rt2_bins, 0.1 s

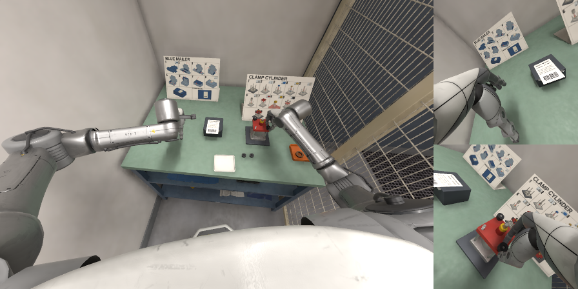R 638 -397 139, -1 1 -100, 100 7 -1, 9, tips 16 32 134, 17 69 135, 7 47 75, -11 44 66. L 642 81 209, 0 0 -100, -100 0 0, 104, tips 9 10 133, 25 -112 135, 6 -113 135, -11 -113 131. Base. Camera 128 -14 756, 57 -9 -82, -16 -99 0

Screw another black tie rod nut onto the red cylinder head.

0 129 128 128 129 127 84 255 128 128 128 128 128 128 128 128 126 128 129 127 128 128 128 128 128 128 0 128 128 128 128 128 128 128 128 128 128 128 128 128 128 128
